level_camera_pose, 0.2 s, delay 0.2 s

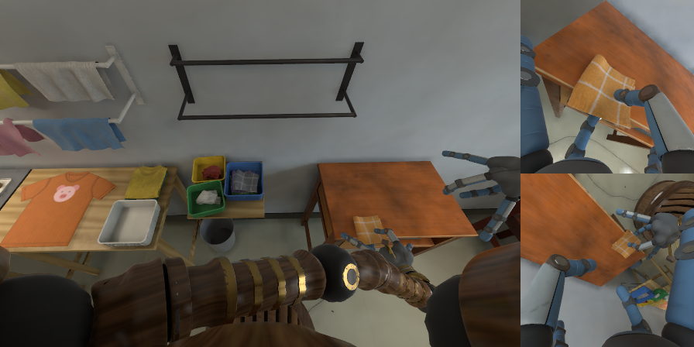R 656 594 340, -34 93 14, -94 -34 -2, 60, tips 0 -40 179, 146 0 158, 0 40 179, -146 0 157. L 481 862 275, -1 59 81, 19 -79 58, 43, tips 0 31 179, 145 0 158, 0 -32 179, -146 0 158. Base. Head 0 55. Camera 860, 0 82 58, 100 0 0
R664648335466593514406466498060t500500500i500500500m500500500r500500500 L620716319499559581519421558043t500500500i500500500m500500500r500500500 B500500500 E500500

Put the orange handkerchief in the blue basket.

R664648335466593514406466499060i500500501 L620715318499559581519421558027t500492500m500509500
